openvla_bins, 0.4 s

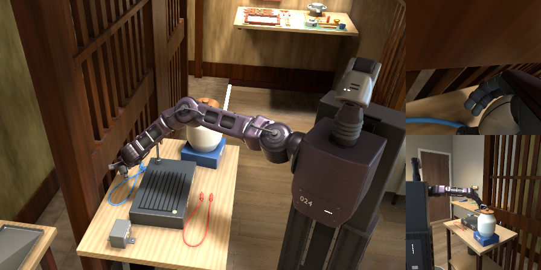R -309 157 1424, -7 82 57, -43 -54 72, 21, tips 12 23 105, 20 57 105, 5 56 105, -8 34 55, -18 33 50. Base. Camera 980, 2 -82 -57

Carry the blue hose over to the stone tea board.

126 141 137 128 128 128 67 128 128 128 128 128 128 128 128 128 128 128 128 128 128 128 128 128 128
